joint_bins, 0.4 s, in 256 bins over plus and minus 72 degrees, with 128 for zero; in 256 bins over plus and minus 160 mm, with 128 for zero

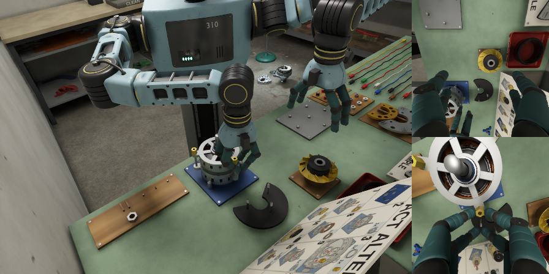R joints 88 8 -86 82 -93 93 153, 461 40 123, 0 0 -100, -19 98 0, 13, tips 19 -15 130, 19 15 131, -19 8 128, -19 -8 128. L joints 129 59 -116 114 -69 90 80, 423 241 220, 0 0 -100, 87 49 0, 108, tips 19 62 132, 19 -62 131, -19 -62 131, -19 63 131. Torso joints 701. Base. Camera 917 -51 611, -76 3 -65, 11 99 -9

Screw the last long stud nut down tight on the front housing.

129 125 127 128 129 127 52 60 128 124 129 128 131 128 128 135 130 128 120 130 128 128 128 128 128 128 128 249 128 128 128 128 128 128 128 128 128 128 128 128 128 128 128 128
